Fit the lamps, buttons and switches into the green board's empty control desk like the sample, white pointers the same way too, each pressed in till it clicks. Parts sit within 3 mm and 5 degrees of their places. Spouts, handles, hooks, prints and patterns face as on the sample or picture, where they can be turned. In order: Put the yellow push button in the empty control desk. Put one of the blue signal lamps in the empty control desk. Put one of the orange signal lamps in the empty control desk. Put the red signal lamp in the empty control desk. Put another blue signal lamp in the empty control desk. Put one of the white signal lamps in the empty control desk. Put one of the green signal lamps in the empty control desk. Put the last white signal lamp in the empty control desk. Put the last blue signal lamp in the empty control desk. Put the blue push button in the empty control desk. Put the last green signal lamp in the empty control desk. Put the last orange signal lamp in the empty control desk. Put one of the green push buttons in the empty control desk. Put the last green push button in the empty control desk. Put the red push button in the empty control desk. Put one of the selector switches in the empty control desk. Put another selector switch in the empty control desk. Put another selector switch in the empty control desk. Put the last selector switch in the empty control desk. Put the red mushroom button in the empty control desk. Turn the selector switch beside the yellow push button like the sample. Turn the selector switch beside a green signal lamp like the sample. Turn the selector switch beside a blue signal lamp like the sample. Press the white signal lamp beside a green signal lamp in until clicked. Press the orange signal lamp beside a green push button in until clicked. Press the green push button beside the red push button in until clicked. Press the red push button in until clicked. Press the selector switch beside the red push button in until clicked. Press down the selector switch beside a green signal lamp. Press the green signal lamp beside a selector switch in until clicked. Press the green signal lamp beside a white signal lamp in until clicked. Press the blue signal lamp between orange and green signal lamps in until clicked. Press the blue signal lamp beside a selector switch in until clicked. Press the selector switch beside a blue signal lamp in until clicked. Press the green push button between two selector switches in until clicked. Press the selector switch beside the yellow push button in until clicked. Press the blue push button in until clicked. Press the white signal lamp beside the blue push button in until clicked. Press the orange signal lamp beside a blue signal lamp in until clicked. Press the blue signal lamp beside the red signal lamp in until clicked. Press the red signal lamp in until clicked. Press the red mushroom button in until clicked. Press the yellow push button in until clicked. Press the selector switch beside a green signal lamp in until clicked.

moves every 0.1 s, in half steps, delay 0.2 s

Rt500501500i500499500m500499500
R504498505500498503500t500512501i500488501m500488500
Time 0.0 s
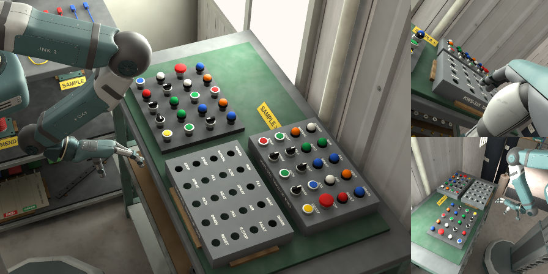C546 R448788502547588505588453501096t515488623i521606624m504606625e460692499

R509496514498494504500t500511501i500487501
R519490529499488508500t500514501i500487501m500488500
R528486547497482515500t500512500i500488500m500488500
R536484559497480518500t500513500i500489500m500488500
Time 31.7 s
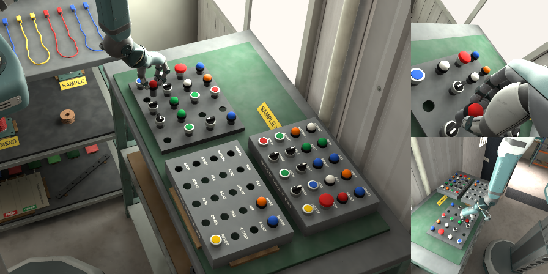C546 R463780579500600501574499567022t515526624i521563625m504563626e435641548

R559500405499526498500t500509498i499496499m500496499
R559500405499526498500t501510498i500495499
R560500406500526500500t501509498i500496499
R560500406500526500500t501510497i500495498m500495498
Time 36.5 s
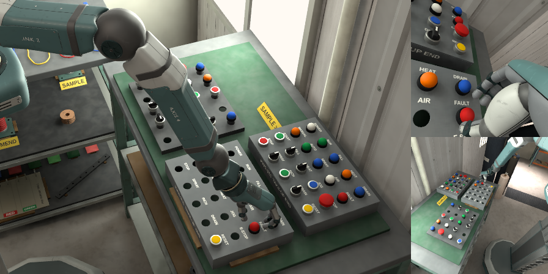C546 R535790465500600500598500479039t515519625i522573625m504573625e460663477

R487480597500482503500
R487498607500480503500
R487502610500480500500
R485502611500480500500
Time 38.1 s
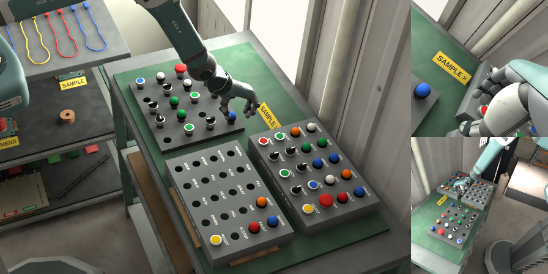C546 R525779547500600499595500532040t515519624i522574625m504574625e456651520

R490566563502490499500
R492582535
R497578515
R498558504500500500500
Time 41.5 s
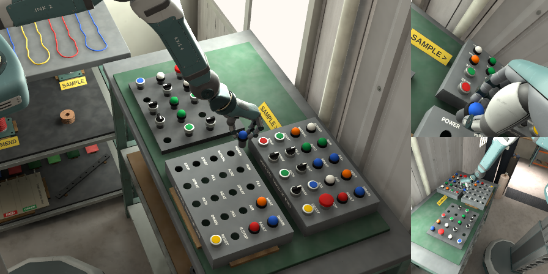C546 R528782531500600500598500520022t515528625i521564625m504565626e459653510

R517508398500518500500
R515514418500514500500
R509522448500508500500
R504520476
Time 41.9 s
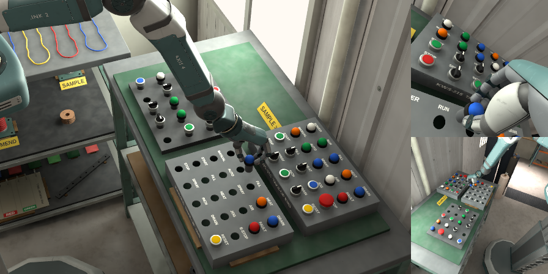C546 R532783507500600500600500505022t515528625i521564625m504565626e460654499

hold
R499502496500500500500
hold
hold
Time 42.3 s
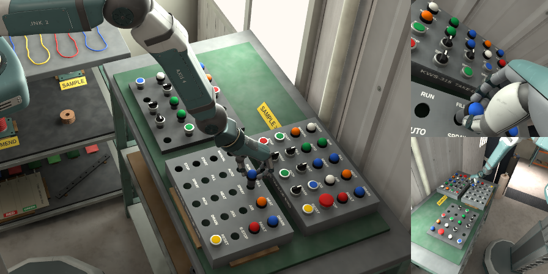C546 R534787500500600500600500501022t515528625i521564625m504565626e461658495

hold
hold
R500504500
R500510500
R500518500
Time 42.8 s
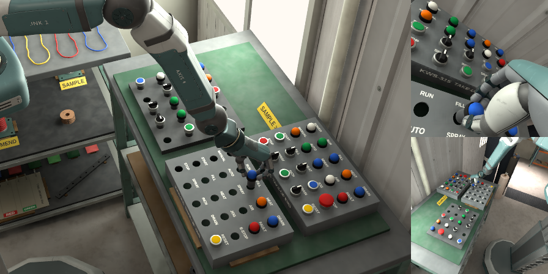C546 R534787500500600500600500501022t515528625i521564625m504565626e461658495

R500528500
R498536501
R501532502
R501524502
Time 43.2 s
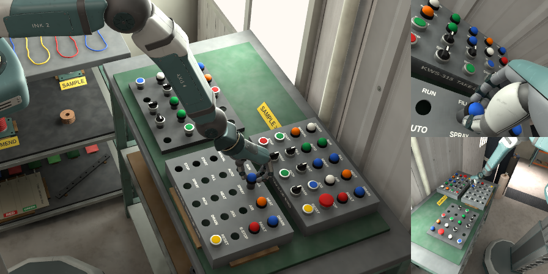C546 R534791500500600500600500501022t515528625i521564625m504565626e462661495

R500514500
hold
R500500500
hold
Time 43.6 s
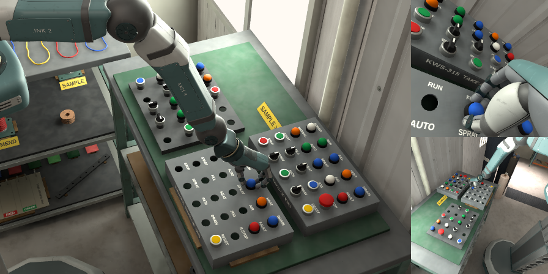C546 R534796500500600500600500501022t515528625i521564625m504565626e462666495

Rt501506498i500497499m501498499
R500498500t500502500i500499500m500499500
R500496500t500499500i500501500m500501500
R500496500t500497500i500503500m500503500
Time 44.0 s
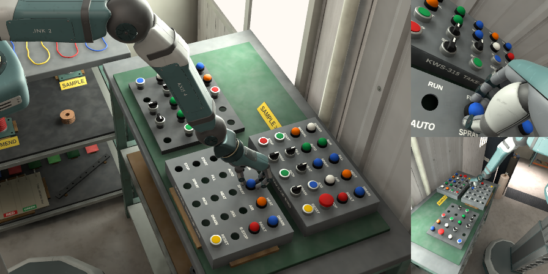C546 R534796500500600500600500501022t515528625i521564625m504565626e462666495

R500490500t500495500i500505500m500505500
R498472501t500491500i500509500m500509500
R497454505t500494500i500507500m500506500
R485440523500496500500
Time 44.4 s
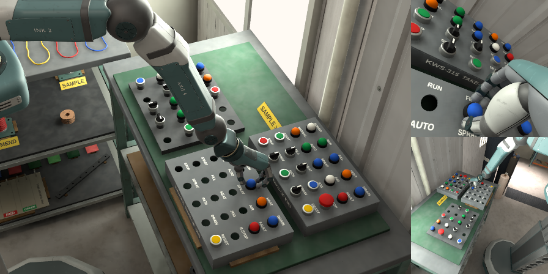C546 R534795500500600500600500501028t515525625i521567625m504568626e462665495

R473436546500490500500
R459458570500486500500
R448486585500484500500
R443500594500482500500
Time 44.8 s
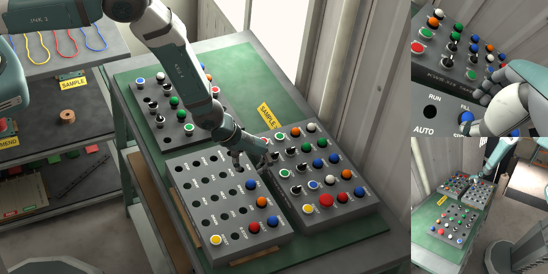C546 R532785503500600500600500503040t515519625i521574625m504574626e460653498

R444500596500480500500
R441500595501480502500
R441500595501480502500
R444500596500478500500
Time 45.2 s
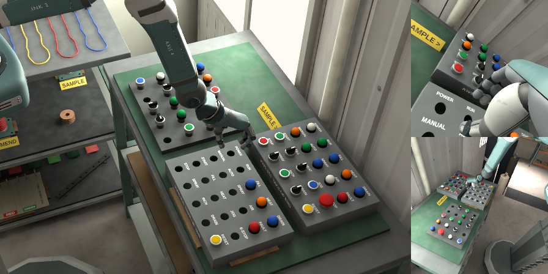C546 R521781521501600500599499515040t515519625i521574625m504574626e458648508

R442500597500478500500
R442500597501478502500
R441500595501478502500
R442500597500478500500
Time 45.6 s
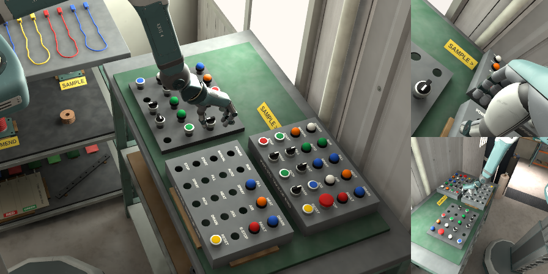C546 R508781543501600500595499533040t515519625i521574625m504574626e454646520

R441500595500478500500
R441500595500478500500
R441500595500478500500
R442500597500478500500
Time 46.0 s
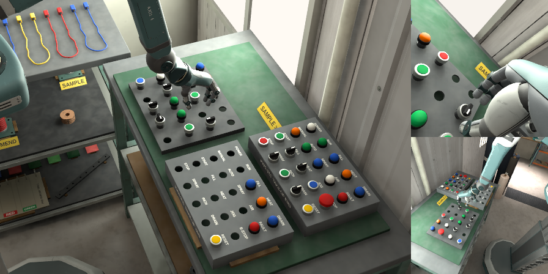C546 R497781560500600500589500546040t515519625i521574625m504574626e448645533

R441500598500478500500
R440500597500478500500
R440500594500478500500
R440500594500478500500
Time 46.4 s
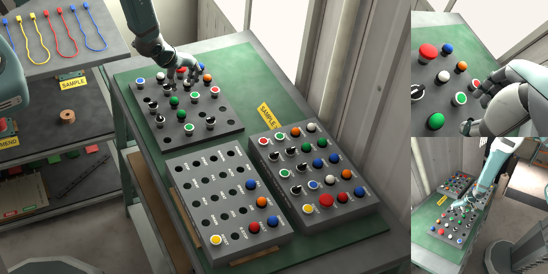C546 R484781582500600500579500562040t515519625i521574625m504574626e441645544

R441504592500480500500
R450526580501484502500
R460552564501486502500
R475572539
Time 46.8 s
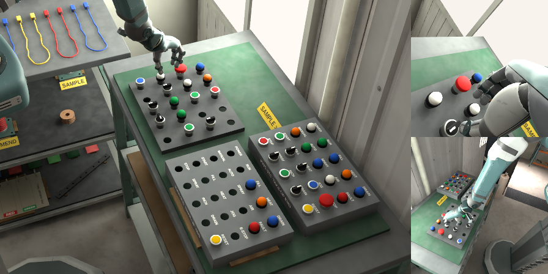C546 R472782602500600500568500574040t515519625i521574625m504574626e433647554

R488574517
R495556504
R499532498502500499500
R500514500
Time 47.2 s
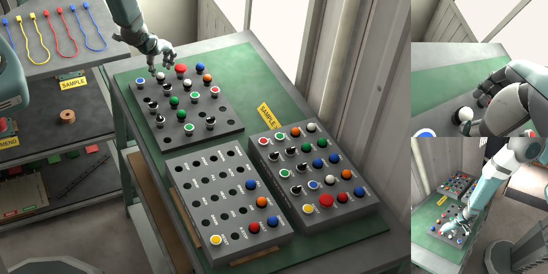C546 R466795611500600500563501578040t515519625i521574625m504574626e430661560

hold
R500500500
hold
Rt500507500i500495500m500494500
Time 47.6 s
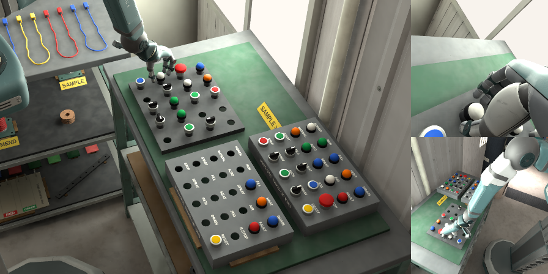C546 R466800611500600500563500578040t515519625i521574625m504574626e430665561

hold
R500500497t500507499m500494499
Rt500506499i500495500m500494499
Rt500505500m500494500
Rt500503500i500495500
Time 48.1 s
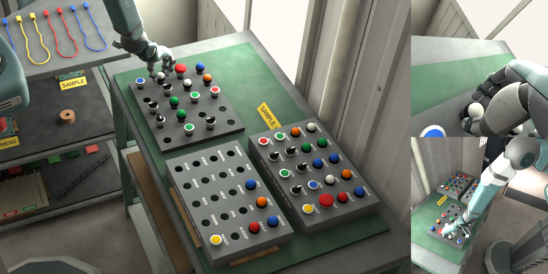C546 R466800611500600500563500578029t515525625i521570625m504568626e430665561

Rt500498500i500495500m500501500
Ri500497500
Rt500506499i500499500m500497499
Rt501512498i500498499m501495499
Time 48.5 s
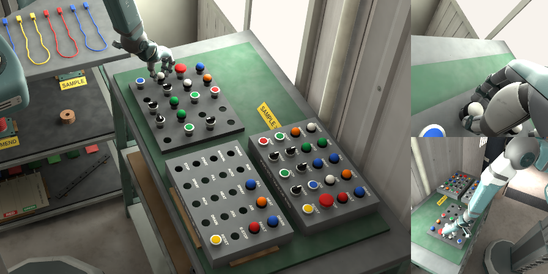C546 R466799611500600500563500578024t515527625i521565626m504565626e431665561

R500498500t501508498i500499499m500496499
R500484500t500507499i500497499
R500466500i499496499m500496499
R502438493t500508499
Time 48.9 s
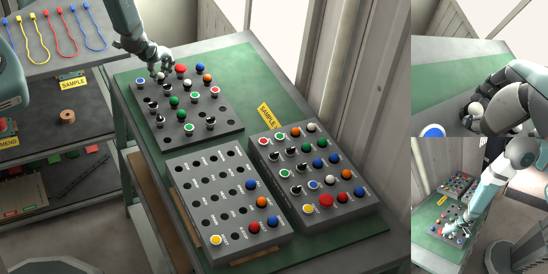C546 R466800611500600500563500578022t515528624i521565626m504565626e431665561

R509416482500502500500t500508498
R523424455500508500500i500496499
R534446428498514501500t500509497i500495498m501496498
R544474409498520501500t500510497i500494498m501495498
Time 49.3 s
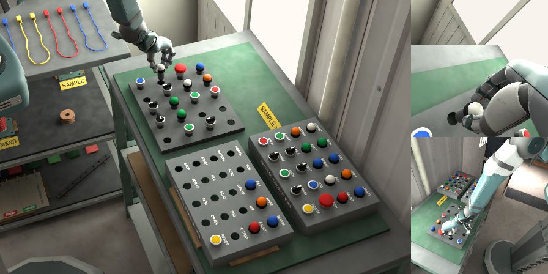C546 R467787609501600500563499577022t516528625i521565625m504565626e430653559

R549492400500522500500t500511497
R550500397500522500500
R551500395500524500500t500510498i500496499
R551500395500524500500t500509498m500496499
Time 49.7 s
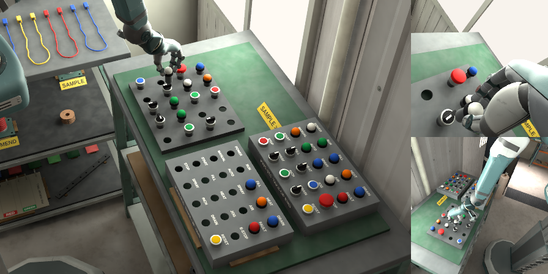C546 R474780594500600500572500570021t516528624i521565625m504565625e436644550

R551500395500524500500t499508499i500497500
R553500394498524501500t500509498
R553500394498524501500t499508498
R551500393499524498500i500496498
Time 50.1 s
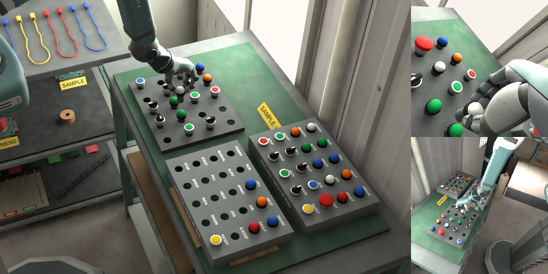C546 R484780573500600501583500556022t516528624i521565625m504565626e444643538

R551500395499524498500m500495498
R551500395500524500500t500510497i499495498
R550500394500526500500t500509497i499496499
R551500393500524500500t501510497
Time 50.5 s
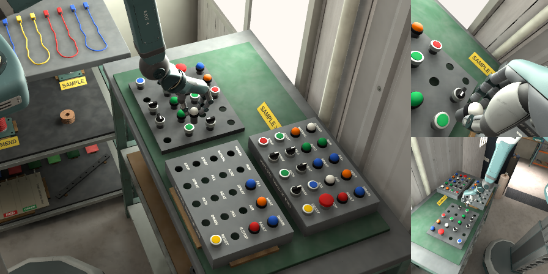C546 R496780548500600500592500538022t515528625i522565625m504565626e451642525

R551500393500524500500i500495499
R551500393500524500500t501511498
R549500392500522500500
R550498394499522498500t500509498i500496499
